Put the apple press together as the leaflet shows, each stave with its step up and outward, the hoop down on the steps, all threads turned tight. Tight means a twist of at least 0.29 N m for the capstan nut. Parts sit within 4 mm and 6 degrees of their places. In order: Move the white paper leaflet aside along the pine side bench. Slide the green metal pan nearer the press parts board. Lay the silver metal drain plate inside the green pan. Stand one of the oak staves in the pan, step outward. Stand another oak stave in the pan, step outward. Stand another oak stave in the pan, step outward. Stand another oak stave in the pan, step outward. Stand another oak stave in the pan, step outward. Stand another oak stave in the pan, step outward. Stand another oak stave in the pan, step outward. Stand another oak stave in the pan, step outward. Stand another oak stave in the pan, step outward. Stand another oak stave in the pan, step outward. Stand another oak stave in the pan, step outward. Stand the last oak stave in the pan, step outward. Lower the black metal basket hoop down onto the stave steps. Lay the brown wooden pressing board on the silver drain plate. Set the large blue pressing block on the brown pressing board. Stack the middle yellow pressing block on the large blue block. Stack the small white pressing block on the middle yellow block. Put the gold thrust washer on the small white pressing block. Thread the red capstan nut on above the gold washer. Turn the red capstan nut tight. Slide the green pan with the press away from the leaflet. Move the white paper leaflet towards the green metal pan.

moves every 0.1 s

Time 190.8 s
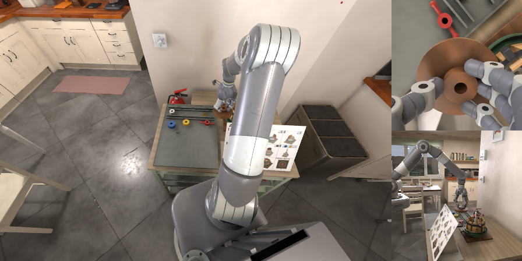C555 R546667416500600500575500566040t500472675i530518676m500536679r470517676e541543334

R550468527
R554480529m500476494
R555489530
R554495529
R548498526501501499500e523527517
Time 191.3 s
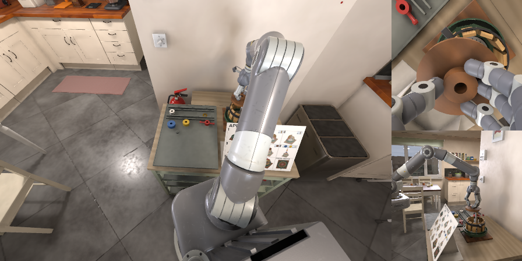C555 R575659432500600499575501566040t500472675i530518676m500536679r470517676e552552341

R533502517
R517505509
R505504503
R500501501
hold
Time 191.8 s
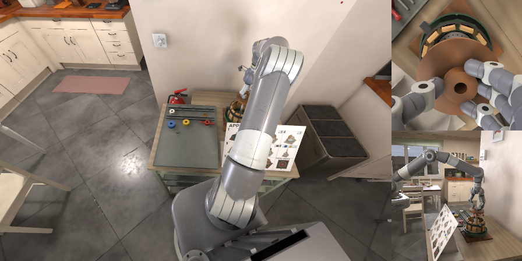C555 R582660435500600500576500565040t500472675i530518676m500536679r470517676e557559345

hold
R498502498502500499500
R496505497503500497500
R496507497
R498509498
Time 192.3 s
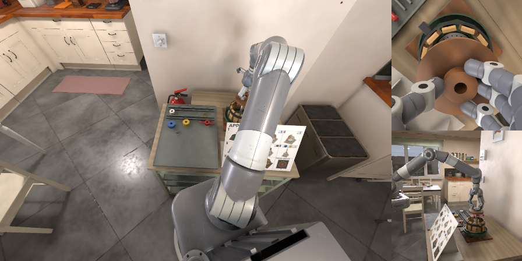C555 R581663435503600503576496565040t500472675i530518676m500536679r470517676e556557344

R500513499
R500515500
R499520500
R500526500
R500530500
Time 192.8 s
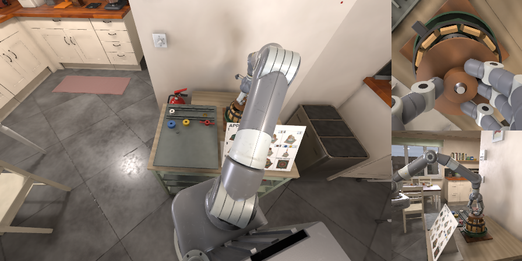C555 R581675434503600502576496565040t500472675i530518676m500536679r470517676e557561347

R500530500
R500529499
R500529500
R500528500
R500525500
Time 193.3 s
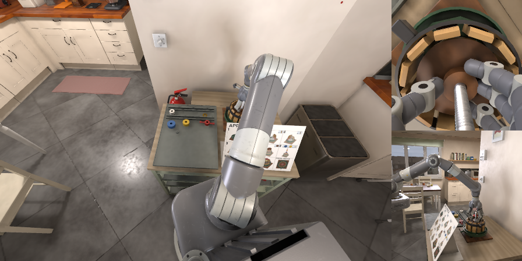C555 R581691434503600502576496565040t500472675i530518676m500536679r470517676e558568351

R500518499
R500510499
R500503500
hold
hold
Rt500515496i500498499m500475493r500499500
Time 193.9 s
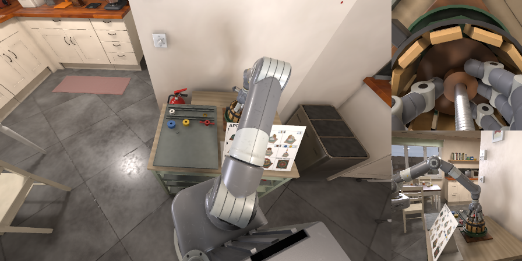C555 R581695434503600503576496565040t500472675i530518676m500536679r470517676e559571353

Rt500511497m500481495
Rt500504499i500499500m500494499
Rt500499500i500501500m500501500r500501500
Rt500498500i500503501m500502500r500502500
Rt500497500i500504500m500503500r500504500
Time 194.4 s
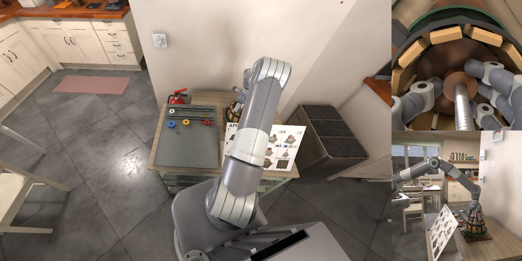C555 R581695434503600503576496565044t500470676i530519676m500537680r470518676e559571353

Rt500496500i500505500m500504500r500505500
Rt500490500i500516501m500508499r500517501
Rt500490500i500516502m500504499r500517502
Rt500491500i500514502m500499499r500514502
Rt500493500m500496499r500507501
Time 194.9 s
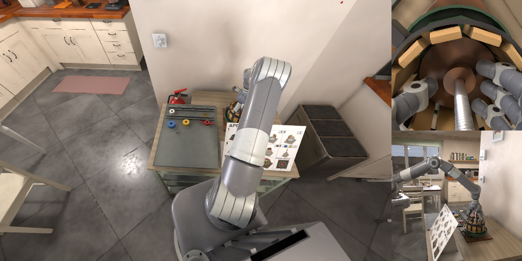C555 R581695434503600503576496565057t500462676i530534677m500543679r470534677e559571353

Rt500493501i500506501r500506501
R500501499i500506501r500507501
Rt500493500i500507500
Rt500492500i500507500r500508500
Ri500508500r500509500
Rt500491500
R500500500i500509501r500510500
R500494500t500490501i500509501r500510500
R500485500t500490501i500509501r500510500
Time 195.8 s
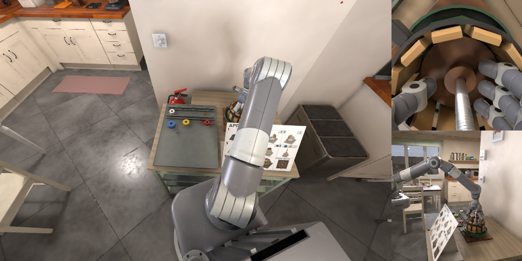C555 R581694434502600502576497565056t500460675i530538678m500540678r470538678e559571352

R500470500i500508500r500509500
R500461500i500505500
R500467500t500504500i500497500r500497500
R500479500t500506500i500494500r500494500
R500490500
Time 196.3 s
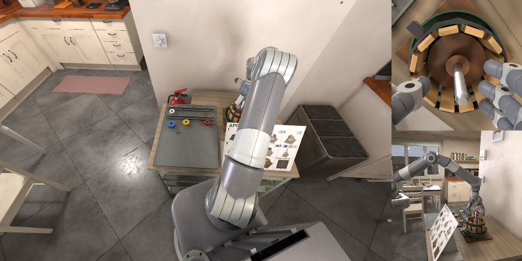C555 R581678434503600503576496565062t500454676i530543679m500540678r470543678e556562348

Rt500504499r500496500
hold
Rt500502500
hold
Rt500493503i500512502m500507502r500512503
Rt500476505i500536501m500523504r500535503
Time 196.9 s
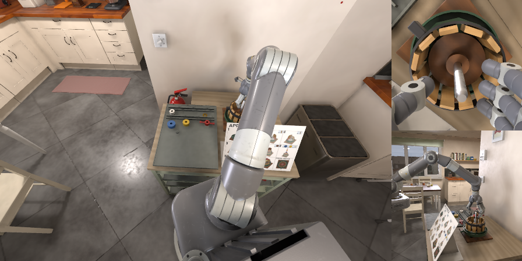C555 R581677434503600503576496565063t500456677i530545680m500543679r470545680e556562348

Rt500459503i500565491m500540503r500559495
Rt500456498i500572477m500542498r500569479
Ri500550478m500530496r500551477
Ri500523486r500528483
Rt500491497i500509493r500513490
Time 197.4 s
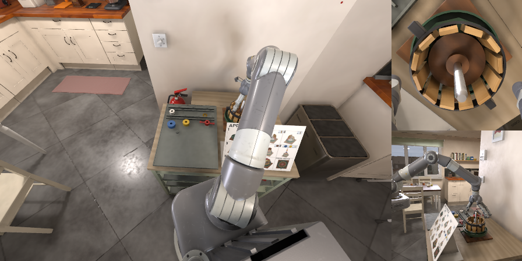C555 R581677434503600503576496565152t500410677i530621660m500589679r470621660e556562348

Rt500496498
R499500500t500498499
R492501499500499500500t500504501i500500501m500494502r500499501e500498498
R482501498t500503500i500501499m500497500r500501500
R468502497500498500500t500503501i500499500m500495501r500499501
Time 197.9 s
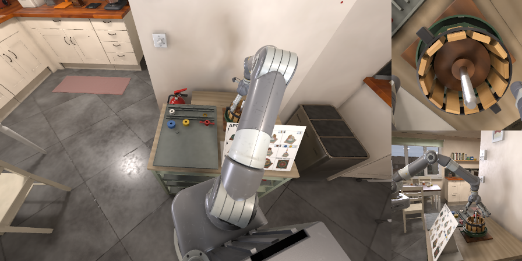C555 R576678434503600503575496566151t500411677i530623658m500586679r470625657e555561347

R455503496500497500500t500508503i500496503m500487504r500495504
R449505495500497499500t500503499i500503497m500498499r500499500
R446505494500497500500t500506499m500496498r500503497
R446506494500496500500t500501499i500507494m500504498r500506494
R446507494500496500500t500505501i500502498m500491502r500503497
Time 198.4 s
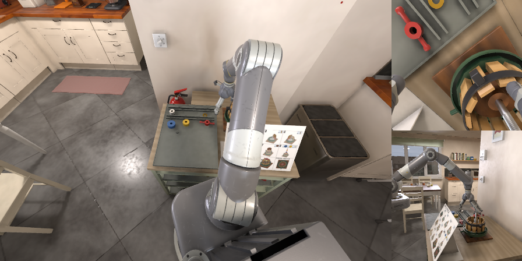C555 R547681431504600503570495571141t500417677i530621660m500581679r470619662e543556347

R446508494500497500500t500503499i500504496m500498499r500505495e480497501
R447509494500497500500t500510499m500492499
R447511494500497500500t500509498m500495497
R446512494500496501500t500508499m500492499
R446513494500496501500t500506499m500497499
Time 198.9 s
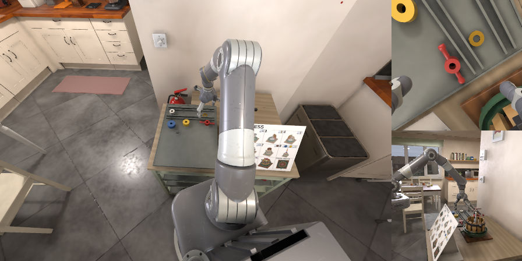C555 R518687428503600504565495576118t500428676i530619662m500569678r470619662e530556349

R447514494500497500500t500506500m500495500
R446516495500497500500t500507500m500495500
R446517495500496500500t500507500m500491500
R447518494501496500500t500508500m500495500
R447519494501497500500t500507500m500492500e474515506
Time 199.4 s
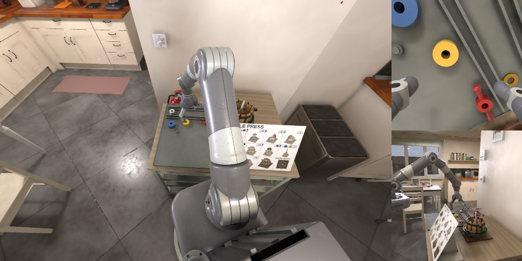C555 R488696425504600504560495580101t500437676i530619662m500562678r470619662e514562352

R446520494500497500500t500507500m500495500
R447521494500497501500t500507500m500491500
R448520494500497501500t500507500m500495500
R453518495501497500500t500507500m500495500
R465514496501497500500t500507500m500495500
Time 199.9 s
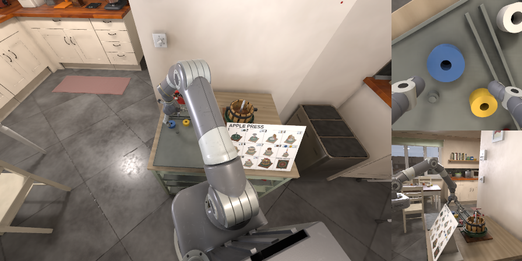C555 R460707422504600504556495583084t500445676i530619662m500553678r470619662e498573354

R478509498m500495500
R491504499m500496500
Rt500504499i500504496m500492499r500505496
Rt500500499i500505495m500499500r500506495
Rt500501500i500503497r500503497
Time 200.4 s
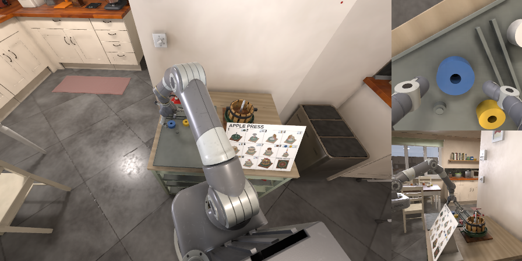C555 R457709421503600505555494583072t500450675i530619662m500546678r470622659e495576355

R500501500t500501500i500503497m500501500r500504497
R500507500
R500513500t500503500i500507494m500498500
R500516501t500505500i500507494m500492500r500499501
R501516501t500501500i500507494m500499500r500501500
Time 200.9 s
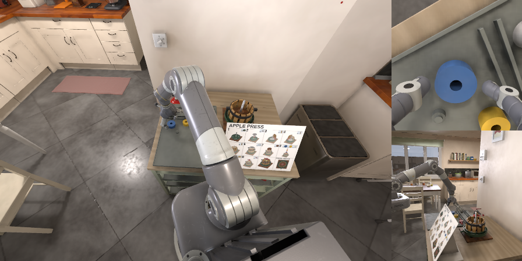C555 R457714421503600504555495583067t500453676i530621660m500543678r470624657e494579356

R501510500t500508500i500502498m500489499r500497503
Rt500499500i500503497m500502500r500501499
Rt500499500i500503497
Rt500504500m500497501r500502498
Rm500496500
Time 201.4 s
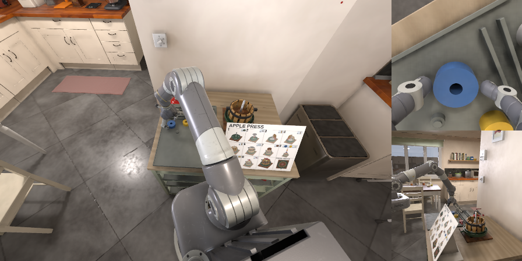C555 R457716421503600505555495583062t500456676i530621660m500541678r470622659e494580356

Rt500506500i500503497m500495500
Rt500505500i500503497m500495500
Rt500503499m500494499r500502498
Rt500510498i500500499m500483496r500499501
Rt500517496i500497503m500472492r500495504
Rt500519495i500494505m500470491r500492506
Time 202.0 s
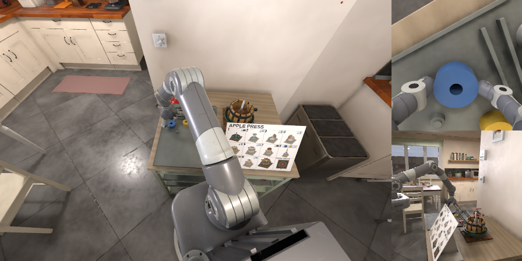C555 R457716421503600505555494583053t500459676i530617663m500536677r470619662e494580356

Rt500521495i500493505m500470491r500491507
Ri500493505r500492506
Ri500494504r500492505
Ri500494504r500493505
Ri500494504r500494504
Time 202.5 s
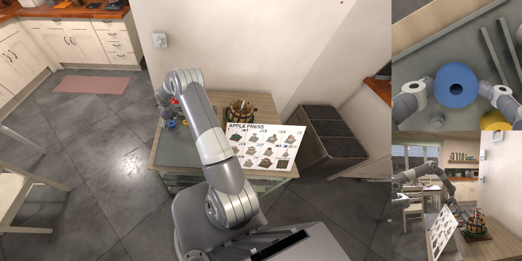C555 R457716421503600505555494583053t500460675i530608670m500536677r470608670e494580356

R500499500i500494503r500494503
R500494500r500499500
R501485500i500497501r500499500
R504472500i500495502r500496502
R511461501499499500500i500494503
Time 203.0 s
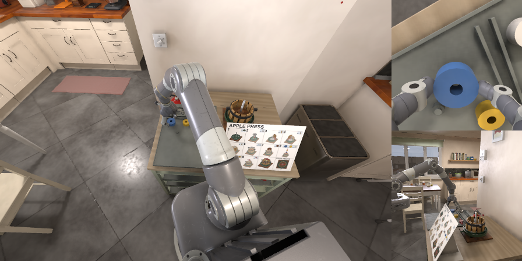C555 R458707421503600505555494583053t500460675i530601673m500536677r470602673e495576355

R531461503499498500500i500494503r500495503
R550466506500497500500i500495502r500496502e537470494
R559470507500497500500
R560471507499497500500
R559471506499497500500
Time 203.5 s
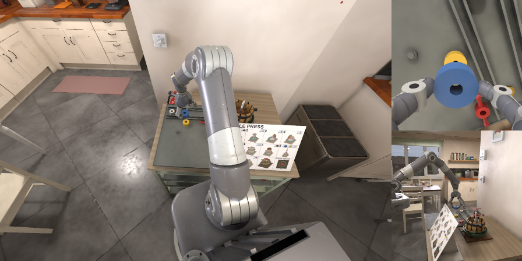C555 R486689425502600505550495586053t500460675i530594676m500536677r470597676e513560350

R558471506499497500500
R560473507500497500500
R561475507500496500500
R561477507499496499500
R562478507499497499500
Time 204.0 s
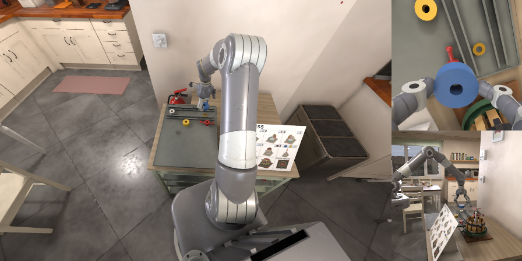C555 R519675428502600505544495590053t500460675i530594676m500536677r470597676e530551345

R563481507500497500500e532496493
R564482507500497500500e532498494
R564485507500496499500e529501496
R563487508500496499500
R564488507500497500500
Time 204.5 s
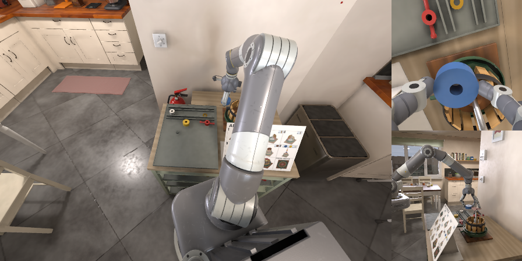C555 R554666432502600505537495593053t500460675i530594676m500536677r470597676e547551341

R565488507500497500500
R561489507500497500500
R553492506500497499500
R536498504500498499500
R519503502
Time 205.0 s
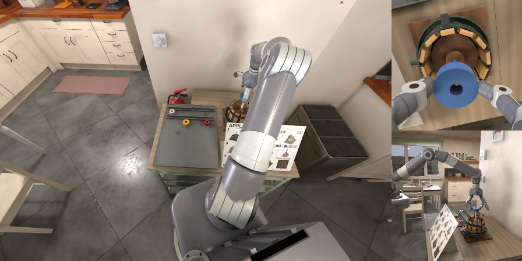C555 R581663435501600505533495594053t500460675i530594676m500536677r470597676e559556342

R507503501
hold
R499500500
hold
hold
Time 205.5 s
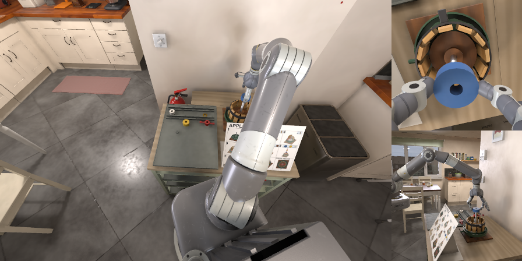C555 R582663435502600505533495594053t500460675i530594676m500536677r470597676e560557343

hold
R500503500500499500500
R500507500
R500510500
R500511500
R499513500
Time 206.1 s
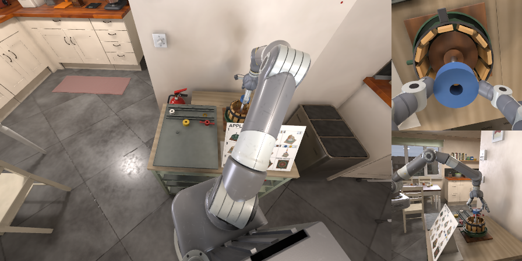C555 R582667435502600505532495595053t500460675i530594676m500536677r470597676e560559344

R499516500
R500522500
R501527500
R500530500
R500531500e507515507
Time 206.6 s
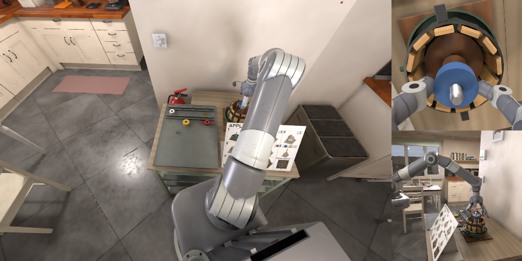C555 R582680435502600505532495595053t500460675i530594676m500536677r470597676e561564347

R500529500
R500525500
R499517500
R500510499
hold
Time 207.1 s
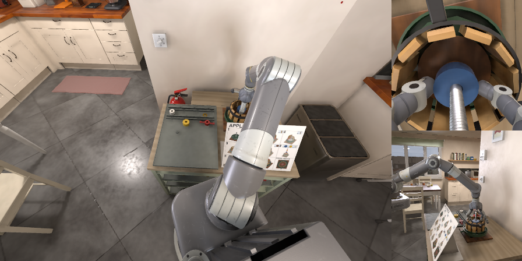C555 R582692435502600505532495595053t500460675i530594676m500536677r470597676e564570350

R500501500
hold
hold
Rt500516497m500478495r500499500
Rt500505499m500492499
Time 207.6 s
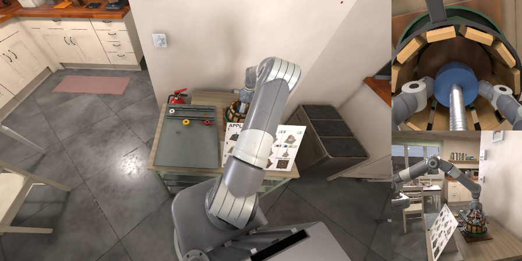C555 R582692435502600505532495595053t500460675i530594676m500536678r470596676e564570350

Rt500499500m500501500r500501500
Rt500498500m500502500r500501500
Rt500497500m500503500
Rt500496500m500503500
Rt500494500i500514493m500506500r500513492
